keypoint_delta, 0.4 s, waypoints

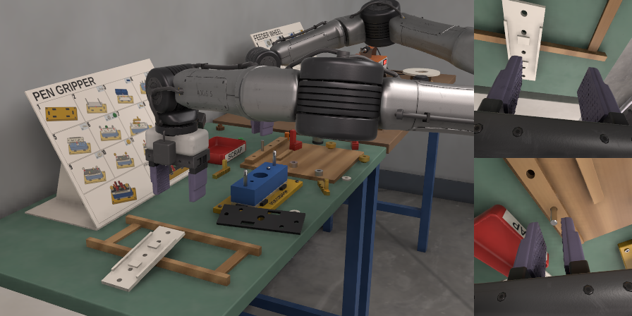R 63 436 1520, 0 100 0, 67 0 -74, 20. L -100 380 962, 0 100 0, 88 -1 -47, 62. Base. Camera 518, 0 32 95, 100 0 0

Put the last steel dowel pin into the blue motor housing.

R500522500500501498500500498 L500500500 B500500500
